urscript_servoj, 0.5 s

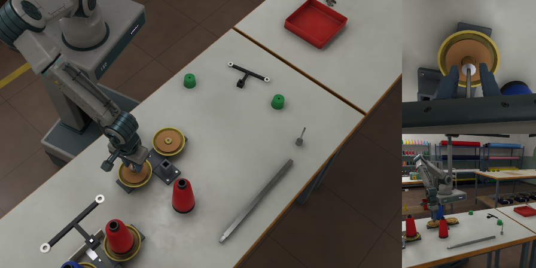R joints 73 53 47 103 -51 48 -92, 454 -334 72, 1 0 -100, -100 -1 -1, 31. Torso joints 537. Base. Camera 911 -770 1264, -23 46 -86, 89 46 0
servoj([1.2816, 0.9332, 0.8117, 1.7893, -0.8957, 0.8322, -1.6071])
rq_move(184)
set_torso([0.537])
set_base([0.000, 0.000, 0.0000])

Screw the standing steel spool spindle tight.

servoj([1.3368, 0.9963, 0.9091, 1.7863, -0.9988, 0.8988, -2.0785])
set_base([0.000, 0.000, 0.0001])
